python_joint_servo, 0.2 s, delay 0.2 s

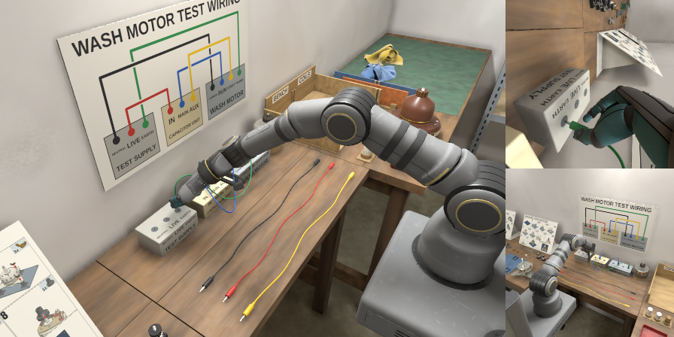R joints -5 62 -3 68 -94 -36 10, 688 129 92, 70 -1 -71, 0 100 -2, 7, tips 14 25 105, 13 54 106, 6 36 59. Torso joints 596. Base. Camera 109 621 742, 46 -66 -60, -83 -56 0
arm.servo_j([-0.084, 1.082, -0.055, 1.188, -1.642, -0.628, 0.168])
arm.gripper.move(0.007)
arm.move_thumb(0.014, 0.025, 0.105)
arm.move_index(0.013, 0.054, 0.106)
arm.move_middle(0.006, 0.036, 0.059)
torso.move(0.596)
base.move(0.000, 0.000, 0.000)

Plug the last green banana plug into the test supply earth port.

arm.servo_j([-0.085, 1.095, -0.067, 1.155, -1.663, -0.644, 0.208])
arm.gripper.move(0.008)
arm.move_thumb(0.013, 0.025, 0.104)
arm.move_index(0.013, 0.053, 0.106)
arm.move_middle(0.005, 0.036, 0.063)
